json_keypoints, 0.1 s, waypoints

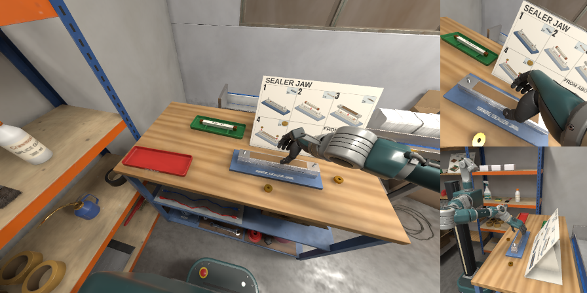R 500 -134 109, 5 30 -95, 100 4 6, 52, tips 15 13 124, 22 80 125, 4 80 125, -13 80 122, -27 83 109. Base. Camera 129 13 520, 65 14 -75, 21 -98 0
{"arm": {"points": [494.3, -169.1, 223.4, 463.8, -135.0, 106.8, 535.8, -132.4, 111.0], "thumb": [15.2, 12.8, 124.3], "index": [21.6, 79.8, 125.0], "middle": [3.6, 80.1, 125.0], "ring": [-12.8, 80.4, 121.9], "little": [-27.4, 82.6, 109.2]}, "base": [0.0, 0.0, 0.000]}

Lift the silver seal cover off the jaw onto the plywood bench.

{"arm": {"points": [492.7, -162.8, 222.7, 464.2, -125.5, 106.6, 536.1, -126.9, 110.8], "index": [21.5, 80.0, 125.0], "middle": [3.6, 80.0, 124.9], "ring": [-12.8, 80.5, 121.9], "little": [-27.1, 82.6, 109.2]}}
